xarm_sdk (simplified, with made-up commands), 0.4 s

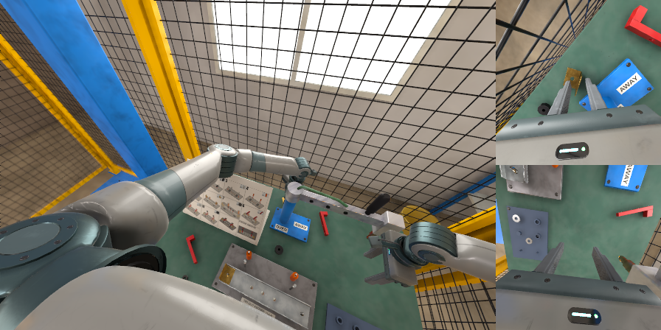R 407 -305 1012, 0 1 -100, 100 -1 0, 72. L 640 6 893, 0 0 -100, -64 -77 0, 37. Base. Camera 130 28 1667, 62 27 -73, 39 -92 0
right.set_servo_cartesian([407.1, -304.7, 1011.8, -179.9, -0.4, 89.4])
right.set_gripper_position(476)
left.set_servo_cartesian([639.9, 6.3, 892.6, 180.0, 0.2, -39.5])
left.set_gripper_position(243)
base.move(0.0, 0.0, 0.0)

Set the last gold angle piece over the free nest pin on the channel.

right.set_servo_cartesian([407.0, -304.4, 1012.0, -179.9, -0.4, 89.4])
left.set_servo_cartesian([639.6, 6.1, 888.0, 180.0, 0.1, -39.5])
base.move(0.1, 0.0, 0.0)
